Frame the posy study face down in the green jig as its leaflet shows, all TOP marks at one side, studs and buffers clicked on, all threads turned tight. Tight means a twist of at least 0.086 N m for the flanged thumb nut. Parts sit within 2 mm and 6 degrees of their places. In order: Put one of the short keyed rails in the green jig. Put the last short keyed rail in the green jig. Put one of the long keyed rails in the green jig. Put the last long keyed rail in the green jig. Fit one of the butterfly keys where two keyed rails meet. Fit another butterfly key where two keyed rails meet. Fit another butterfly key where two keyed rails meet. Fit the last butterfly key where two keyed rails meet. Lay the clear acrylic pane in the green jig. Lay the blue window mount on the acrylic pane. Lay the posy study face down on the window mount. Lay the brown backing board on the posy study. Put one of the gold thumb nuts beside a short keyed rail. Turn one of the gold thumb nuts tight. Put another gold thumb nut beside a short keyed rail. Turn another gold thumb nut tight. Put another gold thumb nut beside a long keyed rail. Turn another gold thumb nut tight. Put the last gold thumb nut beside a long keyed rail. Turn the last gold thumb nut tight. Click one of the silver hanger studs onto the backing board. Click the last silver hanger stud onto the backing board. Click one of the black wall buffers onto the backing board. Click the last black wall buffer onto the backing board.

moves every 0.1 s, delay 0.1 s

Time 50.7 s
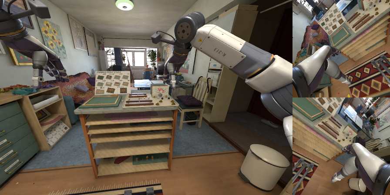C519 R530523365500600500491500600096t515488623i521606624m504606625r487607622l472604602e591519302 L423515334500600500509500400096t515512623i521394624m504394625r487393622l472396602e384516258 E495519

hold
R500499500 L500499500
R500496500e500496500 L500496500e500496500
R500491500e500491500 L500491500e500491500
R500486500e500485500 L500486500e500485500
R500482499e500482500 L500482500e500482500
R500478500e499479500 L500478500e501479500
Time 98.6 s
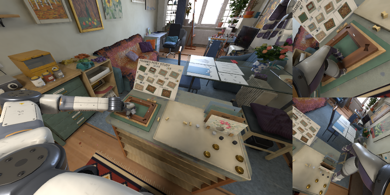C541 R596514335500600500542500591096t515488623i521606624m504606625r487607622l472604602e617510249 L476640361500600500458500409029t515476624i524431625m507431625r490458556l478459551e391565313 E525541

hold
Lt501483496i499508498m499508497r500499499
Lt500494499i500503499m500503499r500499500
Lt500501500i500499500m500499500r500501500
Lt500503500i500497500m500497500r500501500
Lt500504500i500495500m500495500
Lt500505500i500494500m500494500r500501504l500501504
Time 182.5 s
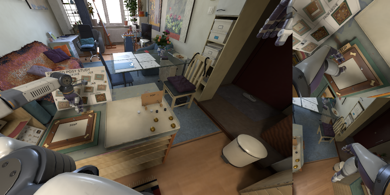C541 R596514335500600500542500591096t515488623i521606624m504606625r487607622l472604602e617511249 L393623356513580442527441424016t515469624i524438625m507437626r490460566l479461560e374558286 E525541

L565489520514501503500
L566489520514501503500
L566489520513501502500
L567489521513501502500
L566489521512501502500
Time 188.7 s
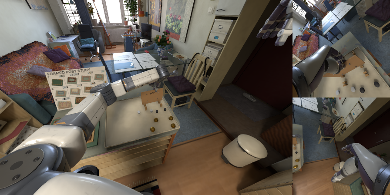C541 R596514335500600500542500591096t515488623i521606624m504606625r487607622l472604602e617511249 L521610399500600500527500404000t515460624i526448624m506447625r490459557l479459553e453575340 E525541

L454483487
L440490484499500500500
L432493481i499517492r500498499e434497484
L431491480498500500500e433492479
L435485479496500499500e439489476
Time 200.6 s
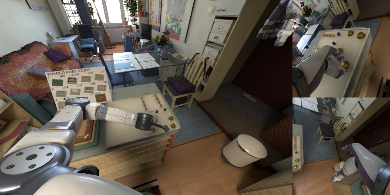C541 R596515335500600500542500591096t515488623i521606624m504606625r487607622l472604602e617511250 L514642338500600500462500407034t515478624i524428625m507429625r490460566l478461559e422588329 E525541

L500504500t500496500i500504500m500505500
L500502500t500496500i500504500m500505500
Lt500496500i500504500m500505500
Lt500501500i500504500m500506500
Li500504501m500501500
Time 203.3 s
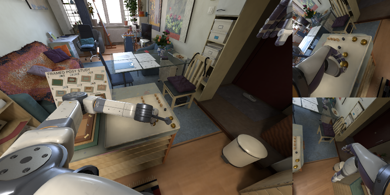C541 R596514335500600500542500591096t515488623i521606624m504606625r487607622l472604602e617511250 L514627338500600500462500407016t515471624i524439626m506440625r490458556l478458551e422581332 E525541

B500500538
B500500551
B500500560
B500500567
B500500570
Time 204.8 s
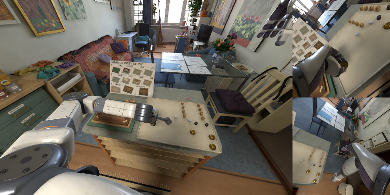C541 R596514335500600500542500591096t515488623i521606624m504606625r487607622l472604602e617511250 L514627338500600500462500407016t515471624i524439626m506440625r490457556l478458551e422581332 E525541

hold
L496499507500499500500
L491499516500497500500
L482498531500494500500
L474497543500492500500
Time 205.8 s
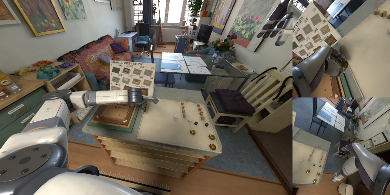C541 R596514335500600500542500591096t515488623i521606624m504606625r487607622l472604602e617511250 L496625366500600499482499402016t514471624i524440625m506440625r490457556l478458551e409574327 E525541

L452495543501474500500e491494495
L449494537501469500500t501490498e493495496
L448495529500465500500t501489497i499505498m500506497e496496498
L447495520500462500500t501488497i499506498m499507497e496496498
L447495512500459500500t501486496i499507498
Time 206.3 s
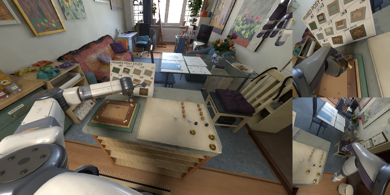C541 R596514335500600500542500591096t515488623i521606624m504606625r487607622l472604602e617511250 L471623387501600500531500405016t515471624i524439625m507440625r490457556l478458551e405571324 E525541

L447494504500457501500i499506498
L447495497500456501500m500507497
L450496490500455501500
L452496484500456501500
L455497478499456501500e491494494
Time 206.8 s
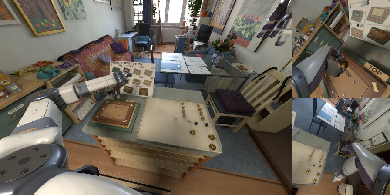C541 R596514335500600500542500591096t515488623i521606624m504606625r487607622l472604602e617511250 L444620388501600500588499452016t515471624i524440625m506440625r490457556l478458551e402571323 E525541

L457497476499457501500e489481495
L462500479500462501500e489476495
L469504482500469500500e491482495
L480511488499479500500e495493496
L489515493499489500500t501488497i499505499m500506498
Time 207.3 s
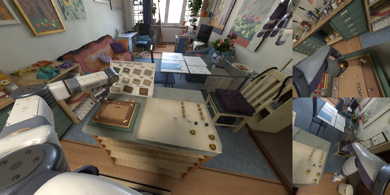C541 R596514335500600500542500591096t515488623i521606624m504606625r487607622l472604602e617511250 L424620378500600501598499519016t515471624i524440625m506440625r490457556l478458551e397563320 E525541

L496514497499496500500t501491498i499504499m500505498
L499510499
L500505500
hold
L500500500
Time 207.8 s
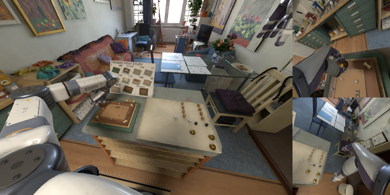C541 R596515335500600500542500591096t515488623i521606624m504606625r487607622l472604602e617511249 L421626376500600500596500529016t515471624i524439625m506440625r490457556l478458551e397564319 E525541

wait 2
L500503500
L500508499
L500513499
L500515499
L500513499
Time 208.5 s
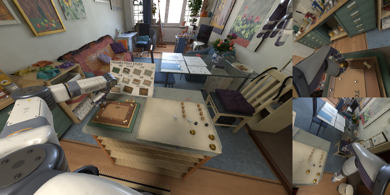C541 R596514335500600500542500591096t515488623i521606624m504606625r487607622l472604602e617511250 L421629376500600500596500529016t515471624i524439625m506440625r490457556l478458551e397565319 E525541

L500510499
L500507499
L500504500
hold
hold
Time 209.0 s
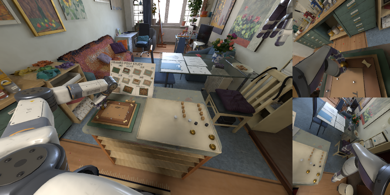C541 R596515335500600500542500591096t515488623i521606624m504606625r487607622l472604602e617511250 L421634376500600500596500529016t515471624i524439625m506440625r490457556l478458551e397567319 E525541

hold
L500502500
L500504500500502500500
L500504500500514500500
L499501500500530500500
L499500500501546500500
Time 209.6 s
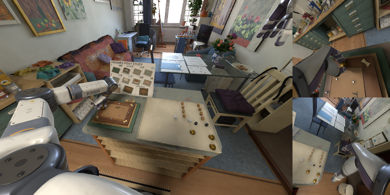C541 R596515335500600500542500591096t515488623i521606624m504606625r487607622l472604602e617511249 L421635376500600500598500522016t515471624i524439625m506440625r490457556l478458551e397567319 E525541

L499501500501556500500
L500501500500561500500t500488497m500506498
L500501500500562500500t500487496i499506498
L500501500500562500500t500485496m500507497
L500500499500561500500t500486496
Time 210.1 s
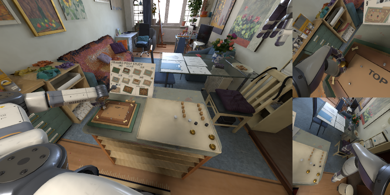C541 R596514335500600500542500591096t515488623i521606624m504606625r487607622l472604602e617511250 L421635376500600499574500433016t516471624i524439625m506440625r490457556l478458551e383560304 E525541

L500500499501554499500i498507498
L500501499501546499500m499507497e489490477
L499501500500540499500
L499501500500535499500
L499501500500530499500
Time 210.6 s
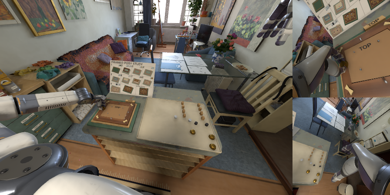C541 R596514335500600500542500591096t515488623i521606624m504606625r487607622l472604602e617511250 L421635376499600500492500400016t516470624i524439626m506440625r490457556l478458551e375553289 E525541

L499501500500528499500
L499501500500527499500
L499501500500528500500
L499501500499529500500
L499501500499530499500
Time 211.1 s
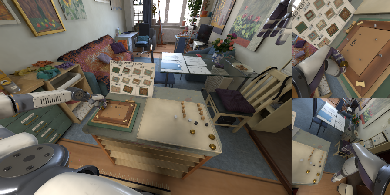C541 R596514335500600500542500591096t515488623i521606624m504606625r487607622l472604602e617510250 L421635376499600501444500417016t516470624i524439626m506440625r490457556l478458551e375552289 E525541

L499501500499531499500
L499500500500533499500
L499500500500535499500
L499500500499530499500t499492498i499505498m500505498
L499500500499518500500t500499500i500501500m500501500
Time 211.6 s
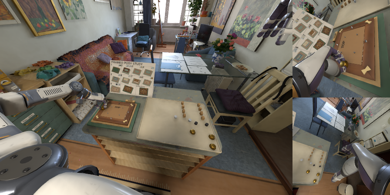C541 R596514335500600500542500591096t515488623i521606624m504606625r487607622l472604602e617510250 L421635376500600501408500461016t516470624i524439626m506440625r490457556l478458551e378557296 E525541

Lt500502500i500498500m500498500
Lt500504500i500496500m500496500
L499501500t500506500i500493500m500493500r500501501l500501501
Lt499503500i500494500m500493500r500500503l500500503
Li500497500r500501504l500501504
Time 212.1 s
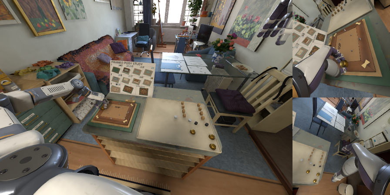C541 R596514335500600500542500591096t515488623i521606624m504606625r487607622l472604602e617510250 L421635376500600500403500476025t516474624i524434626m506435626r490457556l478458551e380558299 E525541

Lm500499500r500503505l501503504
L500500499500495500500r500503504l501502505
L500500499500481500500r500502504
L500500499500469500500r500500502
L500499499500466500500r500500502l500500502
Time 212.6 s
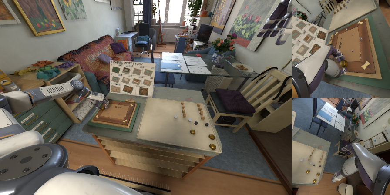C541 R596514335500600500542500591096t515488623i521606624m504606625r487607622l472604602e617510250 L420635376500600500405500470029t515475624i524431626m506431626r490460563l479461557e379557297 E525541

L500499500500468500500
L500500500500469500500r500499502
Re501500500 L501500500500470500500e495496488
L501500500501471500500
L501499501501472499500
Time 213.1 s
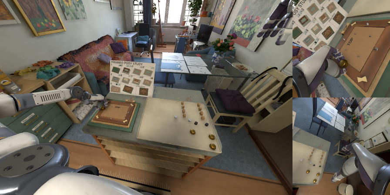C541 R596514335500600500542500591096t515488623i521606624m504606625r487607622l472604602e617511250 L420635375499600499440499420029t515475624i524431626m506431626r490460566l478461560e375553289 E525541

L500500499500472500500
L500500500500471500500
L500500501500468500500
L500500501500464500500
L501499502501461500500
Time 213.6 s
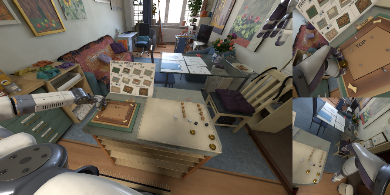C541 R596514335500600500542500591096t515488623i521606624m504606625r487607622l472604602e617511250 L421635375500600499487499401029t515475624i524431626m506431626r490460566l478461560e375553289 E525541

L501499502501455500500
L500500501500446500500
L500500501499439500500
L500501501499436501500t500499500i500503500m500502500
L501501500499437501500t500495500i500507500m500506500e532518543
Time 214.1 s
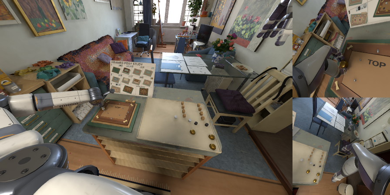C541 R596514335500600500542500591096t515488623i521606624m504606625r487607622l472604602e617511250 L421635376501600501567500426029t515475624i524431626m506431626r490460566l478461560e381559301 E525541

L501501500499437501500
L501500500499443500500t500496500i500507499m500506499
L501500499498453500500t500501500i500507500m500501500
L500501499498469500500t500501500i500506500
L501501499499486500500t501495499i499501499m500503499r500500499l500500499
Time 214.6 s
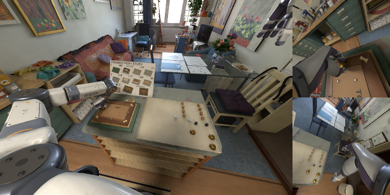C541 R596514335500600500542500591096t515488623i521606624m504606625r487607622l472604602e617511250 L421635376500600501599500517019t515472625i524439626m506436626r490460566l478461560e396567318 E525541

L501500499t501489498i499503498m500506498r500500497l501500497
Lt502485496i498506497m500508497
Lt501487496m500507497r500500497l501499497
L500500499500503500500t500486496i498509497m500508497r500500497l501500497
L500500499500516500500r500500497l500500498
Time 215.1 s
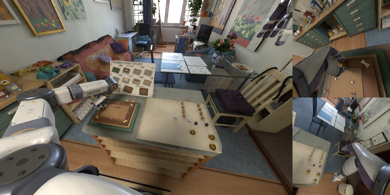C541 R596514335500600500542500591096t515488623i521606624m504606625r487607622l472604602e617511250 L421635376500600500596500529016t515470624i524440625m506438625r490460563l479461557e398568319 E525541

L500500498500532500500r500500497l500500498e485491487
L500500498500547500500r500500497l500500498
L500500498500557500500
L500500498500562500500i499508497r500499498l500499498
L499500498500563500500
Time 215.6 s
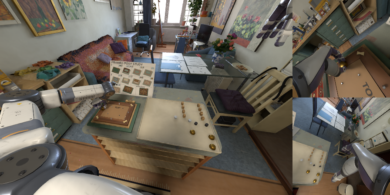C541 R596515335500600500542500591096t515488623i521606624m504606625r487607622l472604602e617511249 L421636376500600500595500470016t516470624i524440625m506438625r491460559l479460553e389564311 E525541

L499500498500564500500
L499500498500562500500t499486496i498507498r499499499l500499499
L498500498500554500500
L498500498500545500500e488491477
L498501498500540500500t499487496r500499499
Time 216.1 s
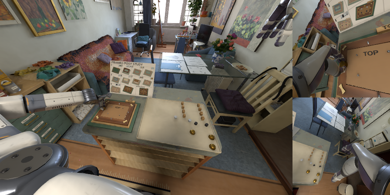C541 R596515335500600500542500591096t515488623i521606624m504606625r487607622l472604602e617511250 L421636376500600499528499404016t516470624i524440625m506438625r490459557l478459552e377555293 E525541

L498501499500536499500
L497501499501531499500
L497501499501528500500
L497501499500528500500
L497501500500528500500
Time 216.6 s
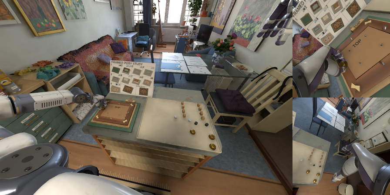C541 R596514335500600500542500591096t515488623i521606624m504606625r487607622l472604602e617511250 L421635376500600500461500408016t515469624i524440626m506437626r490458556l478459551e375552288 E525541

L497501500500530500500
L497500500500531500500
L498500500500532500500
L498500501500533500500
L498500501500535500500
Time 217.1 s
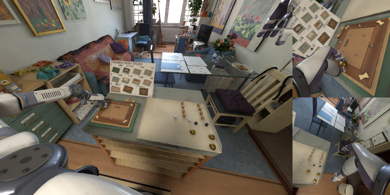C541 R596514335500600500542500591096t515488623i521606624m504606625r487607622l472604602e617511250 L421635375500600500420500440016t515469624i524440626m506437626r490458556l478459551e377555292 E525541

L498500501500530499500t499493498i499504499m500505498
L498500501500517499500t500499500i500501500m500501500
Lt500502500i500498500m500498500
Lt500504500i500496500m500496500
Lt500506500i500492500m500494500r500501502l500501501
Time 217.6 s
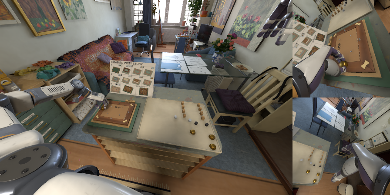C541 R596514335500600500542500591096t515488623i521606624m504606625r487607622l472604602e617511250 L421635375501600500403500475018t515471624i524438626m506436626r490458556l478459551e380558299 E525541

Lt500504500i499492499m500495499r500500504
Li500496499m500498499r500501503l501502505
Li500499500r500501506l501501504
L500500500500494500500i500501500
L500500500500480500500r500501505l500500502
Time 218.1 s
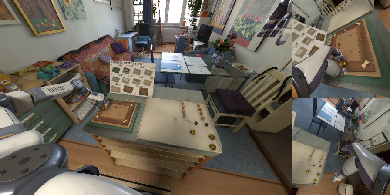C541 R596514335500600500542500591096t515488623i521606624m504606625r487607622l472604602e617511250 L421635376500600500403500475030t515475624i524430625m506431625r490459561l479461555e380558299 E525541

L500500500500469501500r500500502
L500500499500467501500r500500502l500500502
L500500499501468500500
L500500499501468500500l500500502
L501499500500469500500
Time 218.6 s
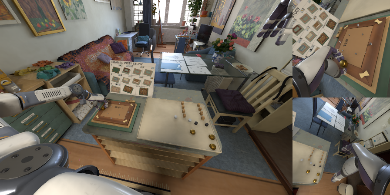C541 R596514335500600500542500591096t515488623i521606624m504606625r487607622l472604602e617511250 L421635376499600499421499438030t515476624i524431625m506431625r490460566l478461558e376554292 E525541

L501499500500471500500e496497493
L500500500500472500500
L500500500500472500500
L500501500500471500500
L501500501500467500500
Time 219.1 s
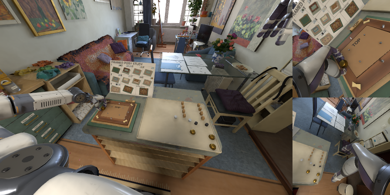C541 R596514335500600500542500591096t515488623i521606624m504606625r487607622l472604602e617511250 L421635375500600499467499406030t515476624i524431625m506431625r490460566l478461559e375552288 E525541

L501500501501464500500
L500499501501461500500
L500500501500454500500
L500500501500445500500
L501500501500439501500
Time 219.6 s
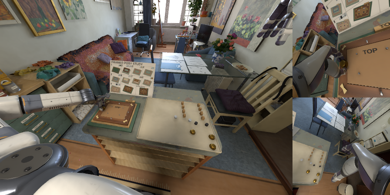C541 R596514335500600500542500591096t515488623i521606624m504606625r487607622l472604602e617511250 L421635375501600500532499405030t515476624i524431625m506431625r490460566l478461559e377555294 E525541

L500500501499437501500t500498500i500501500m500501500e529520544
L501500501499437500500t500495500i500504500m500504500
L501500501499437501500
L501501499498443501500t500496500i500504500m500504500e531514532
L501501499498454500500t500501500i500504500m500504500
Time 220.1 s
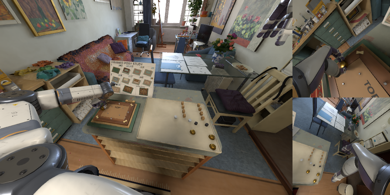C541 R596514335500600500542500591096t515488623i521606624m504606625r487607622l472604602e617511250 L421635376501600501596499473024t515473624i524433625m506433625r490460566l478461559e391565313 E525541

L500500500499471500500i500504500m500504500
L500500500499487500500i500504500m500499500
Lt500498500i499500500m500501500
Lt501492498i499502499m500503499r500500498l501500499
Lr500500497l501500497
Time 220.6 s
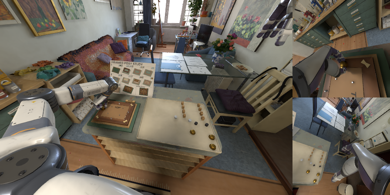C541 R596514335500600500542500591096t515488623i521606624m504606625r487607622l472604602e617511250 L421635376500600500595500530020t515473624i524438625m506436625r490460566l478461559e398568320 E525541

hold
L500500500500501500500t500493499i500504499m500503499r500500497l501500497
L500500499500511500500t500492498m500504498r500500497
L500500499500525500500l500500498
L499500499500541500500t500491498i499506499m499505499r500500497l500500498
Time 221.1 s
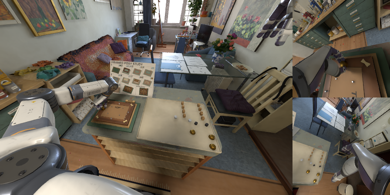C541 R596514335500600500542500591096t515488623i521606624m504606625r487607622l472604602e617511250 L421635376500600500597500524017t515470624i524438625m507437625r490460562l479461555e397568319 E525541

L499500500500554500500t500490497i499506498m499505498l500500498
L499500499500560500500t501489497i499506498m500506498r500499497l500499498
L499500499500562499500t501487497i499506498l500499498
L499500499500562499500t501486496
L499500499501562500500r499499498l500499499
